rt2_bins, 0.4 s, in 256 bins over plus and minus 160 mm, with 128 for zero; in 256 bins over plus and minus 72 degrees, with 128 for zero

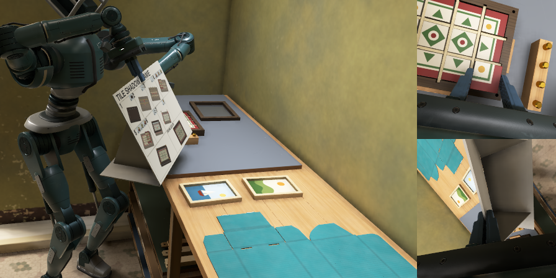R 518 -146 1217, 46 17 -87, -82 -31 -49, 3. L 372 205 936, 29 35 -89, 77 -64 0, 47. Base. Camera 1412 -1192 1590, -47 80 -38, 84 54 8

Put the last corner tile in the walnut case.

0 128 128 128 128 128 128 255 127 130 126 128 128 128 168 128 128 128
